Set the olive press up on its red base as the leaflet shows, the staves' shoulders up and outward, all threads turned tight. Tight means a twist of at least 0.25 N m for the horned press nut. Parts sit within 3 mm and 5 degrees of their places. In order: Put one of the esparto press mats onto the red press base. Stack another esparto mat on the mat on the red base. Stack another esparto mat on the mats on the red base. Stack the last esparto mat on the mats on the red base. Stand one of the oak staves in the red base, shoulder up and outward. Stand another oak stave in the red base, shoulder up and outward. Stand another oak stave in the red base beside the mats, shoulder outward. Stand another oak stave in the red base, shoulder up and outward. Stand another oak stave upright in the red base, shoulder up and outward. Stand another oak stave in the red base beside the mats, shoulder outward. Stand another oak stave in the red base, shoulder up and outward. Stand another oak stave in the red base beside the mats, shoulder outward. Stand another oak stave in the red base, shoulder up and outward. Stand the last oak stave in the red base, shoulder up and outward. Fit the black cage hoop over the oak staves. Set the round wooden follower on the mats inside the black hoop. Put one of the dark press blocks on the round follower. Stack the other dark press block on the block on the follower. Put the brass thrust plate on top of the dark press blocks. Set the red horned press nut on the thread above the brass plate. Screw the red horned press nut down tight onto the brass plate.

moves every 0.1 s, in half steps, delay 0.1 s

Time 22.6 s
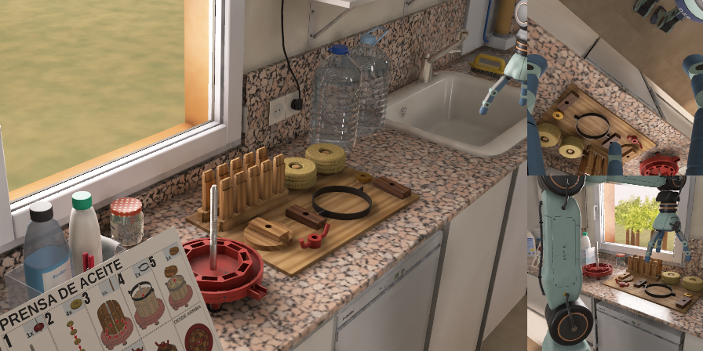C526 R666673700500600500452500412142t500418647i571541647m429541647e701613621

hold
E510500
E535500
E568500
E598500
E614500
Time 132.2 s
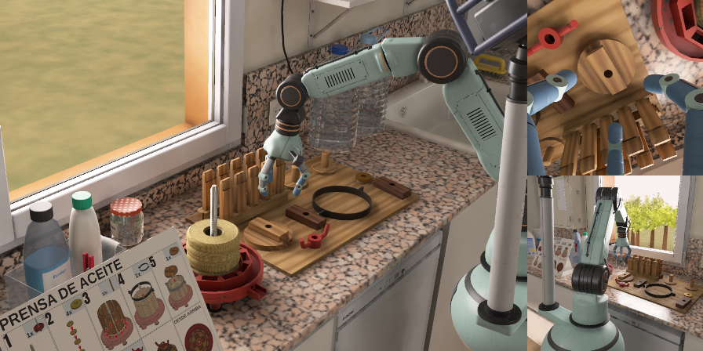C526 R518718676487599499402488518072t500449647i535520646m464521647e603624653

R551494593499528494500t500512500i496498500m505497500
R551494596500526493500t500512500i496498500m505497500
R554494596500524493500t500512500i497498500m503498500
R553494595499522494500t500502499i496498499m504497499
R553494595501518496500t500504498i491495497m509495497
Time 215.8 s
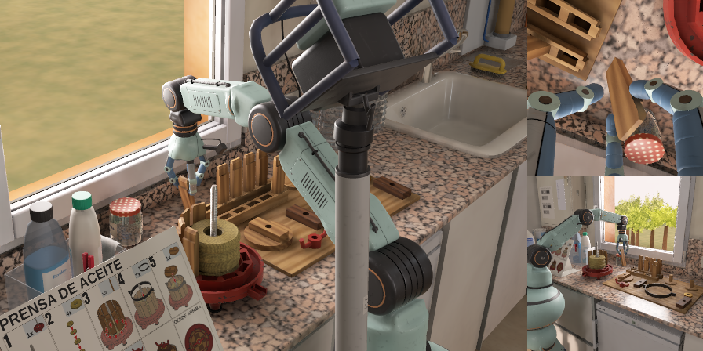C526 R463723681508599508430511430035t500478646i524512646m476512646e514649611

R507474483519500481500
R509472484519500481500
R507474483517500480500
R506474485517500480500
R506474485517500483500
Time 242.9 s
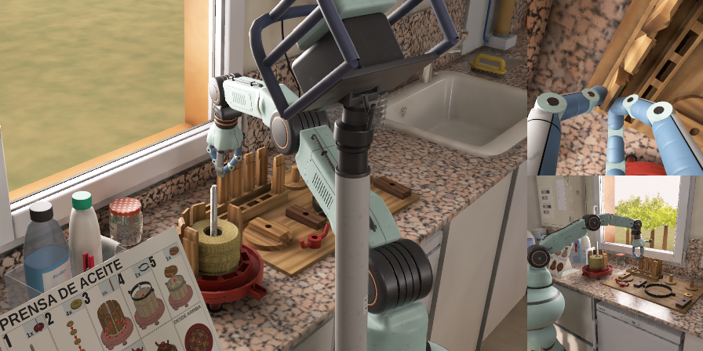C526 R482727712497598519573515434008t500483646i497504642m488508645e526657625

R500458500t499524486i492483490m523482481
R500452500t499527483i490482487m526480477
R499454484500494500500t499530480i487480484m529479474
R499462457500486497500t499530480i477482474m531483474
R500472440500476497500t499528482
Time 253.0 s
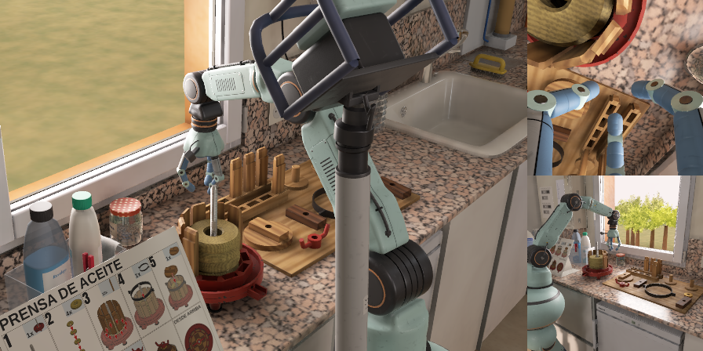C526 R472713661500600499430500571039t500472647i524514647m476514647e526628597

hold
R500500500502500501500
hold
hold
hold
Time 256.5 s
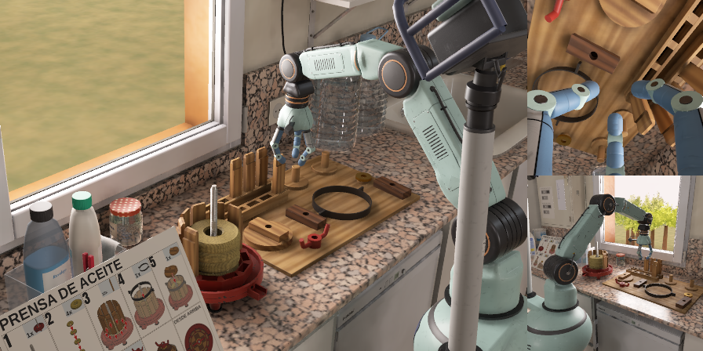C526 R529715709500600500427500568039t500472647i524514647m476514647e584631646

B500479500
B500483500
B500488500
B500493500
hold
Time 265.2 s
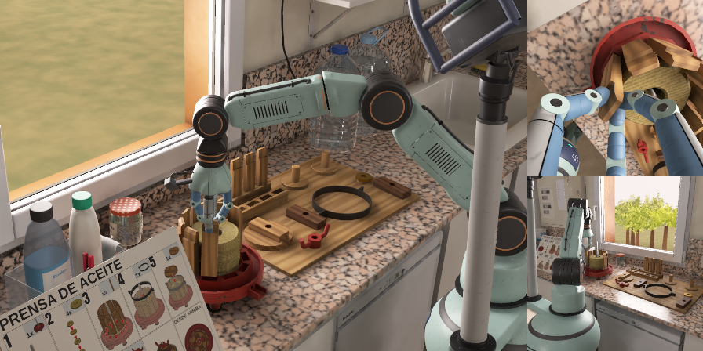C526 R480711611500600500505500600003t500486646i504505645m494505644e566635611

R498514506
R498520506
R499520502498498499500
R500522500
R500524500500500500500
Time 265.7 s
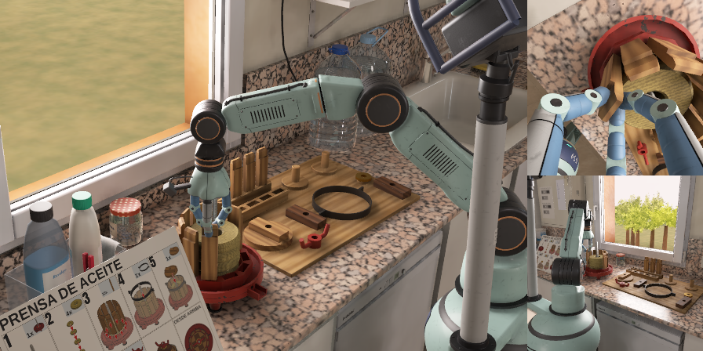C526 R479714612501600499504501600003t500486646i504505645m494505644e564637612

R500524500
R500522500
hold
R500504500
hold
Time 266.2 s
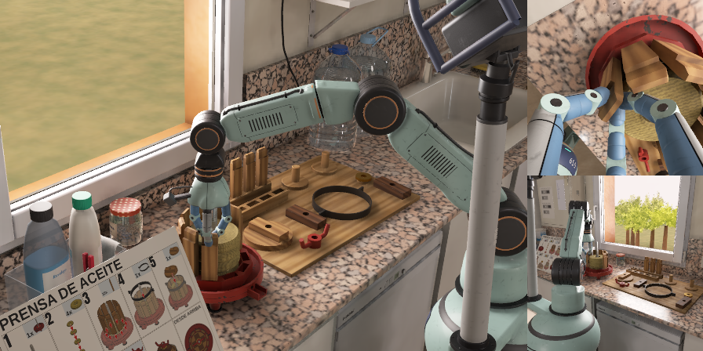C526 R479720612501600499504501600003t500486646i504505645m494505644e563638612

hold
Rt500515492i483488487m516489488
Rt500501500i499500500m501500500
Rt500498500i502501500m498501500
Rt500496500i503502500m497502500
Rt500493500i510504500m493503500
Rt500492500i511504501m491503502
Rt500495500i510503501m491503502
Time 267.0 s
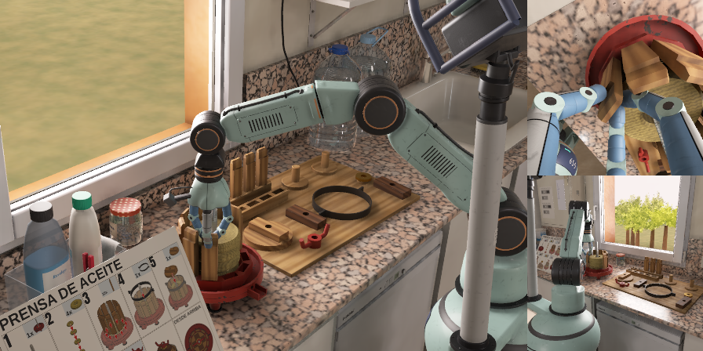C526 R479720612501600499504501600016t500479646i510509645m489508644e563638612

Rt500500501
R500486500t500496500i508504500m491504501
R500462500t500496500
R499434502
R496410505500496500500
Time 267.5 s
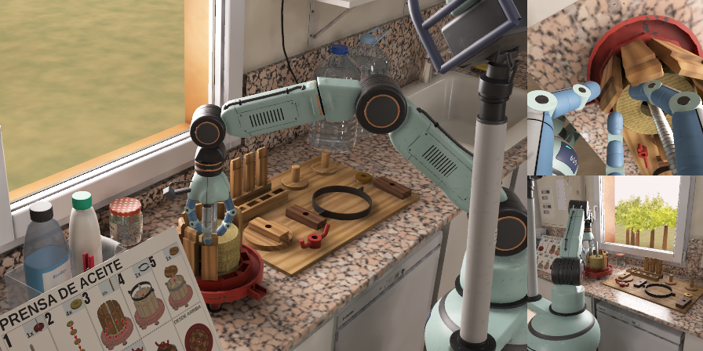C526 R479714612501600499504501600037t500473646i522513646m477513646e564637612

R497398515502492501500m499501500
R496398532504488501500
R499410556506482502500
R504430580506476502500
R508452598508472503500
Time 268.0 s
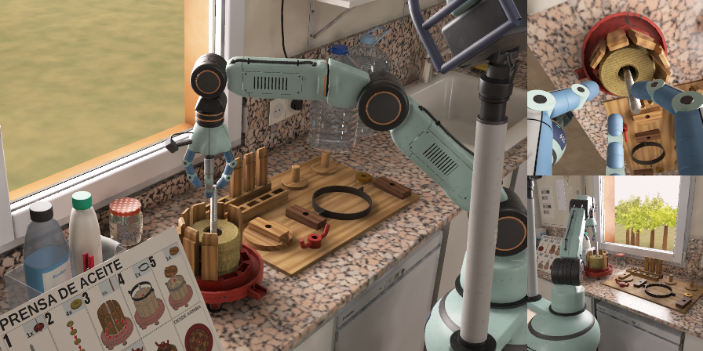C526 R478691619500600502495498600039t500472646i523514646m476514647e565636614

R512474605508470506500
R514492609510468507500
R516504611511468505500
R514514609511470505500
R514522609511472505500
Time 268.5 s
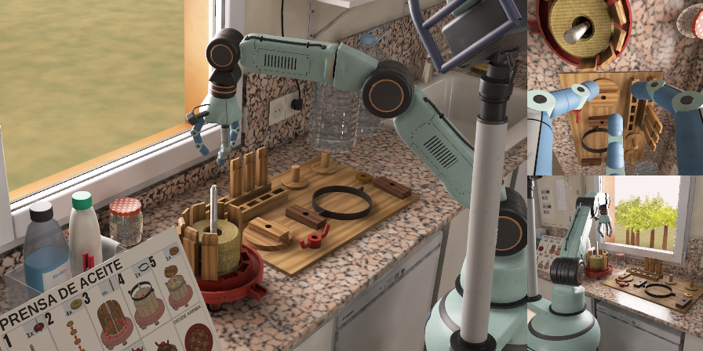C526 R482685651493599509465489593039t500472646i524514646m476514647e569634624

R515526608511474505500
R515530605509474504500
R515534605509476504500
R515538605509478504500
R513540604508480503500
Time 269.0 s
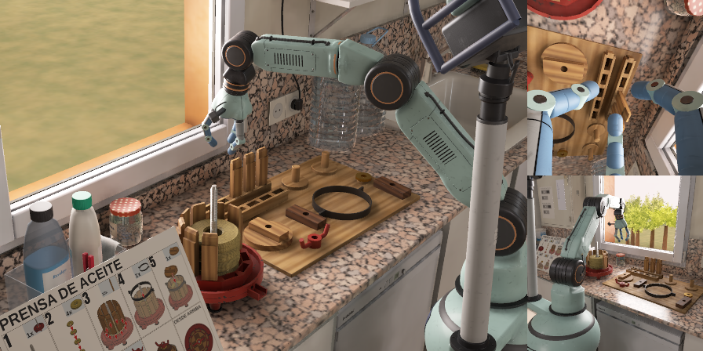C526 R485693680486598515444480581039t500472646i524514646m476514647e573633634

R514542602508482503500
R513548604506484505500
R511548600506486505500
R511552597506488505500
R509556593506490502500
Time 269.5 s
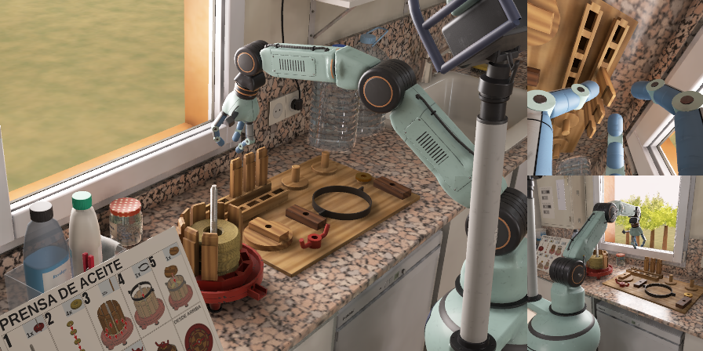C526 R488705708480596517433473570039t500472646i524514646m476514647e573640647

R507560582504492501500
R505558558503496502500
R502540531
R502518511502500501500
hold
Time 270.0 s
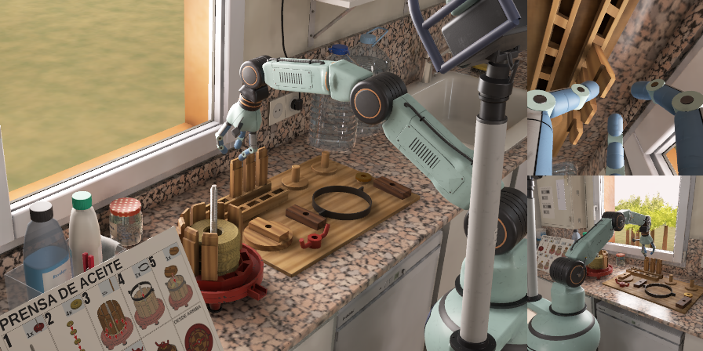C526 R490718724478596519431471566040t500472646i524514646m476514647e571651657

hold
hold
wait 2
R498500499
hold
hold
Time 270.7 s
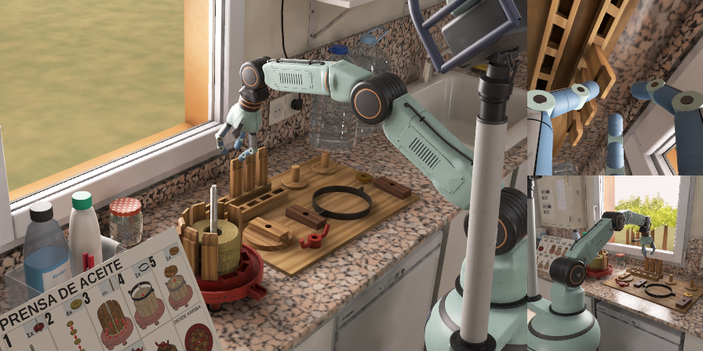C526 R490718723477596519431470566040t500472646i524514646m476514647e571652657

hold
R500518500500498500500
R503536500500496500500
R503538500
R500528500
R500516500
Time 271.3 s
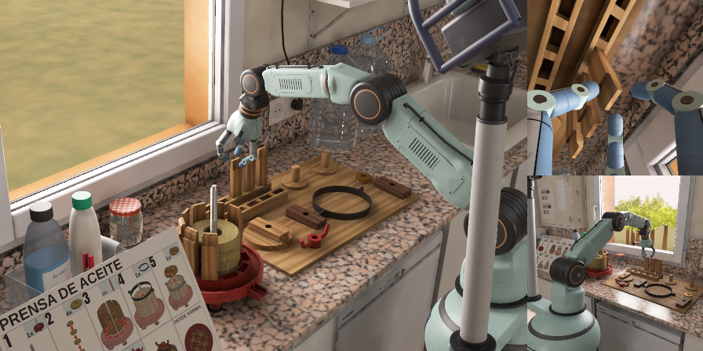C526 R490724723477596519429471564040t500472646i524514646m476514647e571652658

R500506500
hold
Rt500504500i497498500m504497500
hold
Rt500504500m504497500
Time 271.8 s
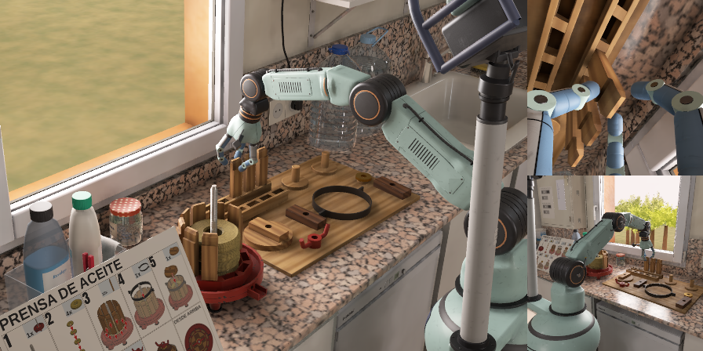C526 R490726723477596519429470564036t500474646i522514646m477513647e571653658

Rt500504500i497498500m504498500
Rt500504500i497498500m504498500
Rt500504500m504498500
Rt500504500i497498500m505498500
Rt500504500i497498500m505498500
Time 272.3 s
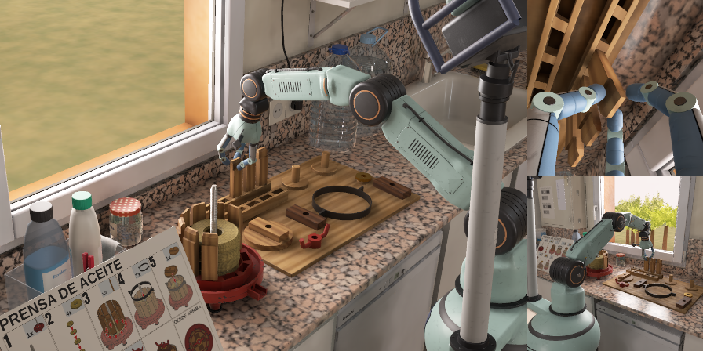C526 R490726723477596519429470564025t500480646i518511646m483510647e571653658

Rt500504500i497498500m505497500
Rt500504500i497498500m504497500
Rt500500501i497498500m505497499
Rt500499500i496498500m500499499
Ri496497500
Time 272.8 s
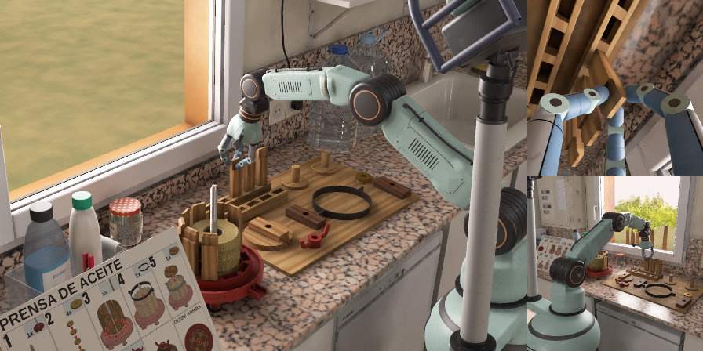C526 R490726723477596519429470564016t500483647i515509646m489507647e571653658

Ri496497500
Ri496497500m499500500
Ri496497500
Ri495497500
Ri495496499
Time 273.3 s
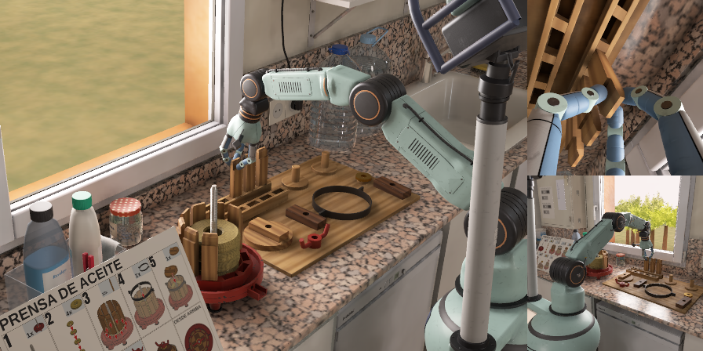C526 R490726723477596519429470564014t500482647i510506647m488507646e571653658

Ri494496499
Rt500507497i492494495m507496497
Rt500519490i479487483m521488486
Rt500529482i469481469m531482473
Rt500531480i469479466m531481471
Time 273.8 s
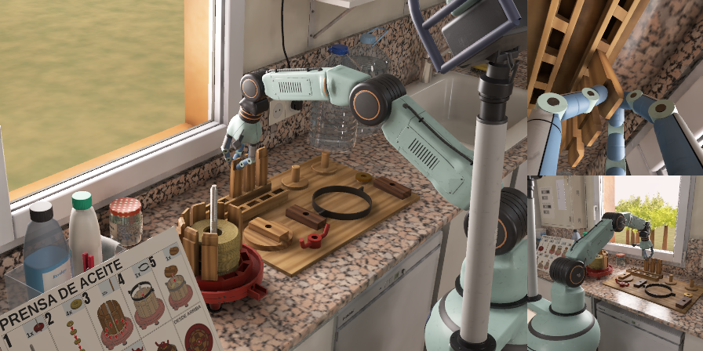C526 R490726723477596519429471564006t500482646i504505646m492506644e571653658

Ri469479467m529482472
Rm529482473
hold
hold
R499480502
R499460502
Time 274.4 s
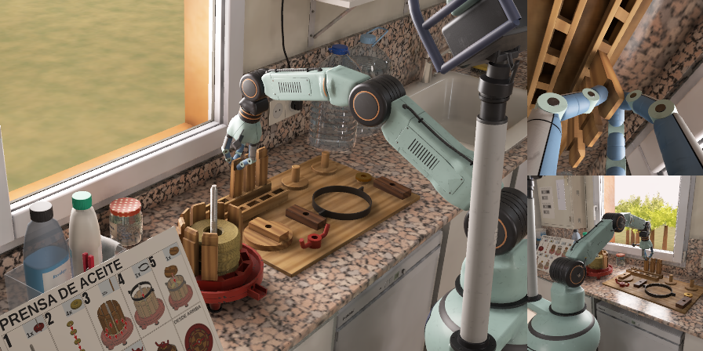C526 R490727723478596518429472565005t500483646i503505645m494505643e571653658

R497450500
R497452498
R497456473502500501500
R503464442498502499500i470481469
R511474414495502496500
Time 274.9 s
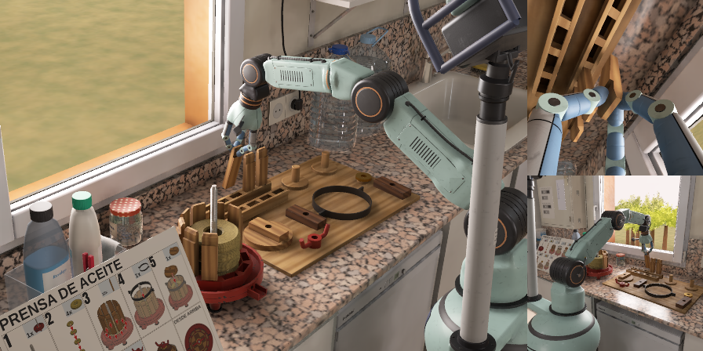C526 R490716721478596518429471565003t500484646i503504645m494504643e572649656

R517486399493502492500
R521492394492504491500
R522496395492506491500
R524498396492506491500
R524496396490506493500
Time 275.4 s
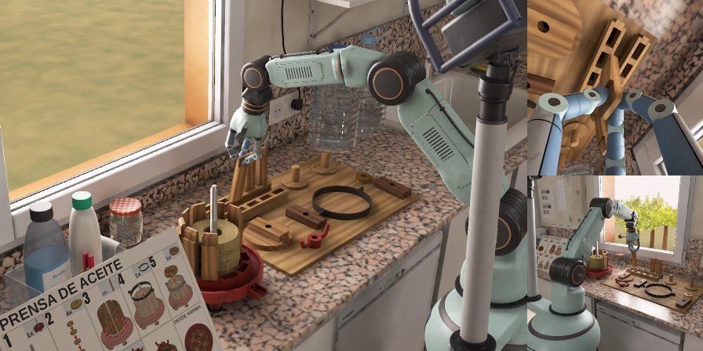C526 R495712694484598513430479568003t500484646i503504645m494504643e578633642

R525494395490506493500
R527494396492508491500
R524494393492508491500
R520492395492508494500
R518490394492508494500
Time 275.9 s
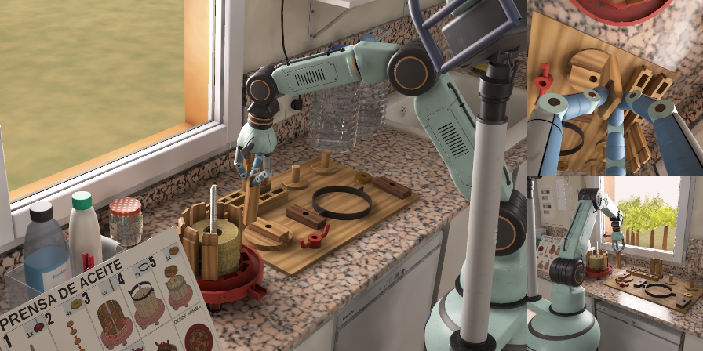C526 R502711666491599507434488574003t500484646i503504645m494504643e585623630

R516488393493508492500
R511488394493510492500
R501486394494510495500
R488484395497510498500
R474486399498508499500
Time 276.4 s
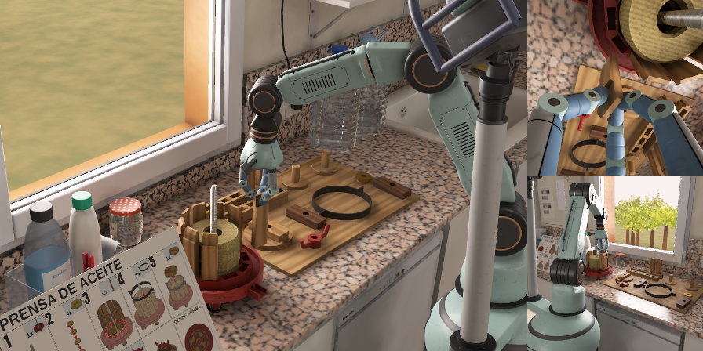C526 R506708637496600503440496580003t500484646i503504645m494504643e589618620

R453492406498508499500
R436500421499506502500
R441516449500504503500
R456528472
R477522491
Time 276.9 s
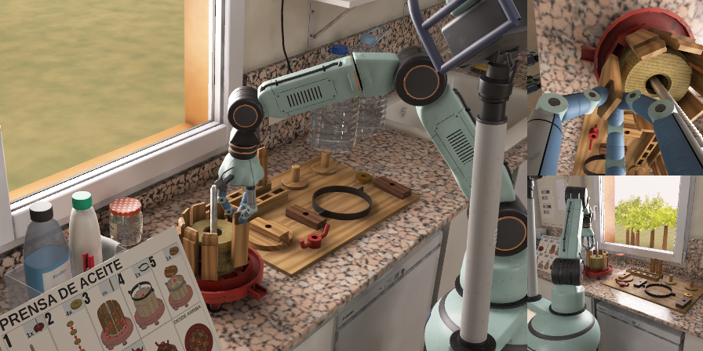C526 R494707615497600503445495584003t500484646i503504645m494504643e580623612

R493508500
hold
hold
hold
hold
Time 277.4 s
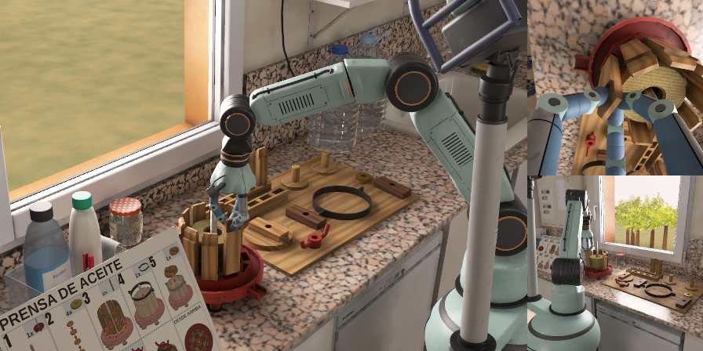C526 R491710613496600503445495584003t500484646i503504645m494504643e577625612

R496504505497498500500
R493510510496494499500
R495516511494494498500
R495520506497496498500
R498524503498498499500
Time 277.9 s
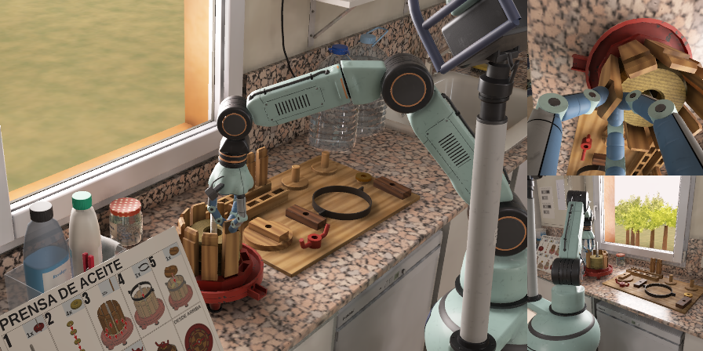C526 R490712615497600500443498582003t500484646i503504645m494504643e576626613

R500526500
R500526500
R500526500
R500516500
R500504500
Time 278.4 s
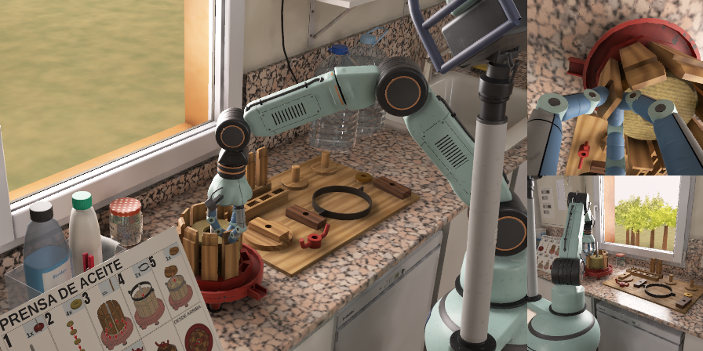C526 R489719615497600499442499582003t500484646i503504645m494504643e573628614

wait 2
Rt500522487i476484478m522487482
Rt500508496i491494494m508495495
Rt500499500i501500500m499500500
Rt500497500i503502500m498502500
Rt500496500i504502500m496502500
Rt500493500i511506500m492504501
Rt500493500i512505501m492504502
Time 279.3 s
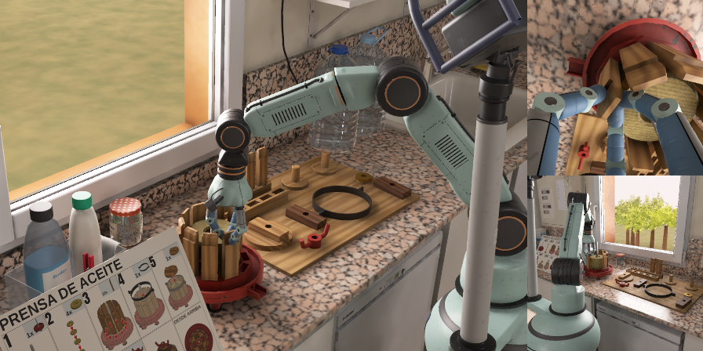C526 R489719615497600499442499582010t500480646i506506645m491506643e573628614

Rt500498500m493504502
R500496500t500502500m495503502
R500478500i503501501
R503456502t500496500i507503500m493504501
R519440514
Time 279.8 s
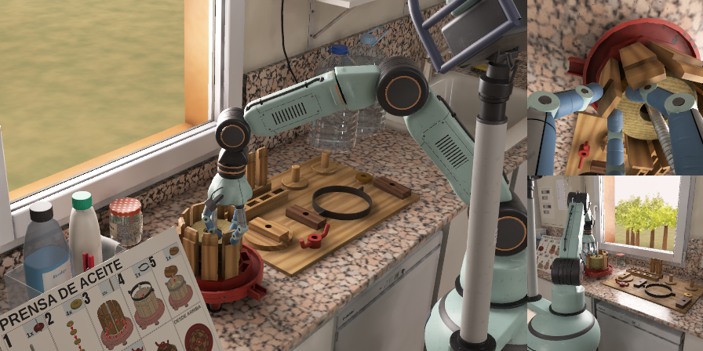C526 R489717615497600499442499582027t500477646i518511646m482510646e574628614

R538438533502498501500
R555446553503498502500
R561458569504498505500
R554474582505496506500
R546488593508494506500
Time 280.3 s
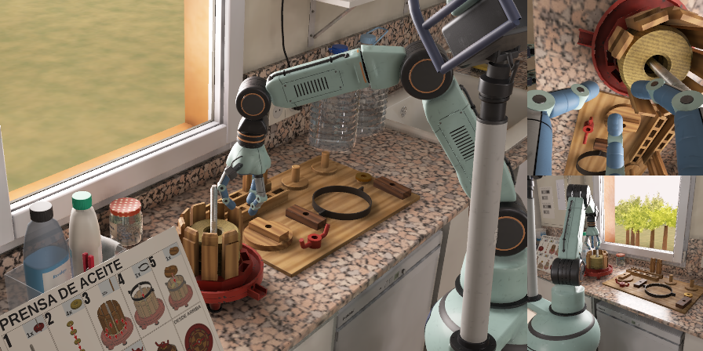C526 R500703626494600501441496581039t500472646i524514646m476514646e587619616

R528502600508494506500
R513512601510494507500
R500518604510492507500
R493520604511492508500
R486524604510492507500
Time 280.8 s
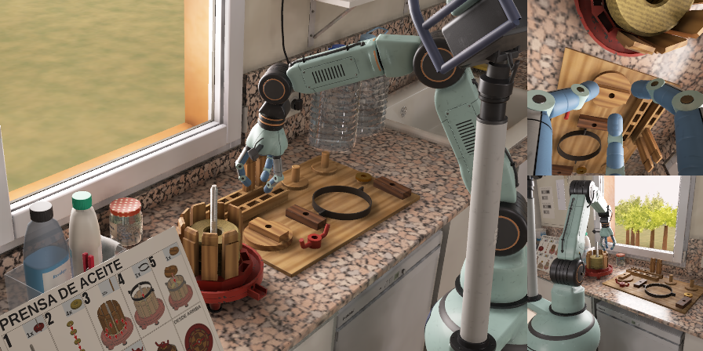C526 R506704652487599507437486576040t500472646i524514646m476514646e593616623

R481524600511494505500
R478524601511494505500
R479522599508494506500
R482520603506494505500
R482516603506496505500
